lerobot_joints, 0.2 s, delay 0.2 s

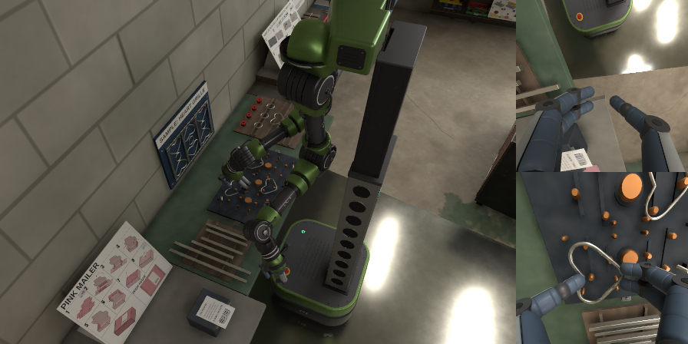R joints -55 13 62 -35 -58 -110, 390 145 871, -7 1 -100, -100 1 7, 43, tips 0 -30 129, 12 30 131, -12 30 131. L joints 76 -22 106 -40 -82 -91, 71 472 919, 0 0 -100, -94 34 0, 22, tips 0 20 146, 12 -19 147, -12 -19 147. Torso joints 833. Base. Camera -174 1029 2211, 29 -58 -76, -91 -42 -4
{"right_j1.pos": -55.1, "right_j2.pos": 13.1, "right_j3.pos": 62.4, "right_j4.pos": -34.8, "right_j5.pos": -58.0, "right_j6.pos": -109.9, "right_grip.pos": 34, "right_thumb_x.pos": 0.0, "right_thumb_y.pos": -30.0, "right_thumb_z.pos": 129.1, "right_index_x.pos": 11.5, "right_index_y.pos": 30.4, "right_index_z.pos": 130.7, "right_middle_x.pos": -11.5, "right_middle_y.pos": 29.6, "right_middle_z.pos": 130.8, "left_j1.pos": 75.9, "left_j2.pos": -21.8, "left_j3.pos": 106.0, "left_j4.pos": -40.1, "left_j5.pos": -81.6, "left_j6.pos": -90.7, "left_grip.pos": 17, "left_thumb_x.pos": 0.0, "left_thumb_y.pos": 19.6, "left_thumb_z.pos": 145.5, "left_index_x.pos": 11.5, "left_index_y.pos": -19.0, "left_index_z.pos": 146.8, "left_middle_x.pos": -11.5, "left_middle_y.pos": -19.0, "left_middle_z.pos": 146.8, "t1.pos": 833.4, "forward.pos": 0.0, "left.pos": 0.0, "turn_left.pos": 0.0}

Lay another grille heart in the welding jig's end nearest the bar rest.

{"right_j1.pos": -55.3, "right_j2.pos": 14.9, "right_j3.pos": 56.3, "right_j4.pos": -36.5, "right_j5.pos": -54.6, "right_j6.pos": -106.7, "right_grip.pos": 22, "right_thumb_x.pos": 0.0, "right_thumb_y.pos": -19.1, "right_thumb_z.pos": 125.1, "right_index_x.pos": 11.5, "right_index_y.pos": 21.4, "right_index_z.pos": 127.7, "right_middle_x.pos": -11.5, "right_middle_y.pos": 21.2, "right_middle_z.pos": 128.3, "left_j1.pos": 75.9, "left_j2.pos": -21.7, "left_j3.pos": 106.0, "left_j4.pos": -40.1, "left_j5.pos": -81.6, "left_j6.pos": -90.7, "left_grip.pos": 17, "left_thumb_x.pos": 0.0, "left_thumb_y.pos": 19.6, "left_thumb_z.pos": 145.7, "left_index_x.pos": 11.5, "left_index_y.pos": -19.2, "left_index_z.pos": 147.1, "left_middle_x.pos": -11.5, "left_middle_y.pos": -19.2, "left_middle_z.pos": 147.1, "t1.pos": 833.4, "forward.pos": 0.0, "left.pos": 0.1, "turn_left.pos": 0.0}
